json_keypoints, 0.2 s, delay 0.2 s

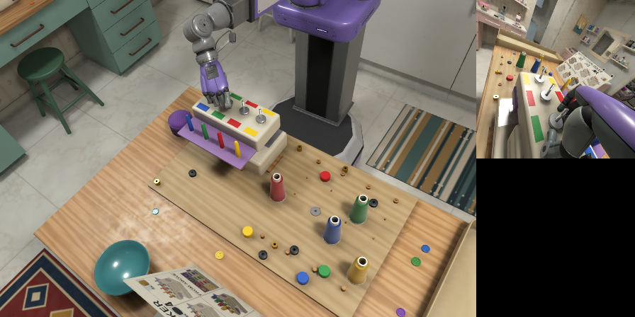R 639 52 204, -4 17 -98, 72 69 9, 18, tips 17 22 105, 17 74 105, 6 36 86, -9 31 78, -18 32 70. Base. Camera 1222 606 1037, -42 -40 -81, -56 82 -11
{"arm": {"points": [643.3, 32.1, 322.5, 625.1, 39.3, 202.6, 652.4, 65.6, 206.1], "thumb": [17.1, 21.9, 104.9], "index": [16.9, 74.0, 105.4], "middle": [5.9, 35.8, 86.0], "ring": [-8.6, 31.2, 78.3], "little": [-18.2, 32.2, 70.1]}, "base": [0.0, 0.0, 0.000]}

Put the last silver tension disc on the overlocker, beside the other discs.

{"arm": {"points": [643.0, 31.6, 342.1, 624.8, 38.9, 222.2, 652.1, 65.1, 225.6], "thumb": [17.0, 21.9, 104.9], "index": [16.9, 73.8, 105.3], "middle": [5.9, 36.8, 87.0], "ring": [-8.4, 31.6, 77.5], "little": [-18.1, 32.4, 70.7]}}
